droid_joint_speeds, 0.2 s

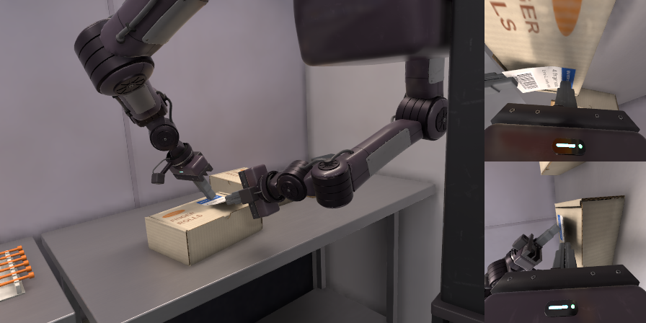R joints 2 14 -77 87 68 -20 -72, 427 2 103, 94 4 -34, -34 -2 -94, 0. L joints 59 18 -80 58 -59 5 32, 526 -10 96, -7 -53 -84, 100 -1 -7, 0. Torso joints 931. Base. Camera -213 564 367, 71 -67 -20, -70 -71 -7

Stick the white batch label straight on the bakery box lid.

[0.00, 0.00, 0.00, 0.00, 0.00, 0.00, 0.00, 0.87, 0.00, 0.00, 0.00, 0.00, 0.00, 0.00, 0.00, 1.00, 0.000, 0.000, 0.000, 0.00]
